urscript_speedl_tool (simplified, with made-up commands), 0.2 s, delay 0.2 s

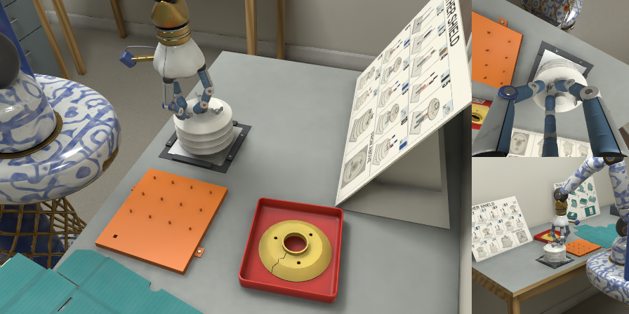R -125 506 675, 0 100 0, 47 0 88, 21, tips 0 -19 147, 16 9 147, -16 9 146. Base. Camera 614, -4 69 72, 100 6 0

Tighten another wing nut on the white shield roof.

speedl(in_tool([0.000, 0.000, 0.005, 0.00, 0.00, 0.14]), a=5)
rq_move(255)
set_thumb([0.000, 0.016, 0.000])
set_index([-0.014, -0.008, 0.001])
set_middle([0.011, -0.006, 0.001])
set_base([0.000, 0.000, 0.00])
